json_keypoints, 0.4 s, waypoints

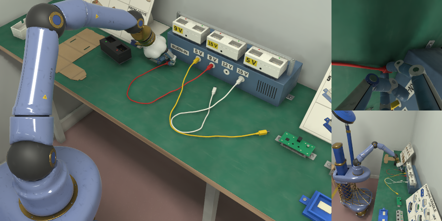R 696 92 11, 49 -18 -86, 81 -28 52, 17, tips 0 28 103, 11 2 142, -11 1 142. Base. Camera -146 -605 877, 53 45 -72, 64 -77 -1
{"arm": {"points": [637.9, 113.8, 114.2, 680.9, 97.4, 1.8, 711.2, 87.0, 21.2], "thumb": [0.0, 28.1, 102.6], "index": [11.0, 1.5, 141.7], "middle": [-11.0, 1.0, 142.3]}, "base": [0.0, 0.0, 0.000]}

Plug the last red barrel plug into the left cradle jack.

{"arm": {"points": [638.8, 113.8, 119.6, 682.4, 96.4, 7.9, 709.9, 86.4, 25.4], "thumb": [0.0, 28.2, 102.5], "index": [-8.7, 0.5, 130.5], "middle": [8.8, 0.0, 131.0]}, "base": [0.3, -0.2, 0.000]}
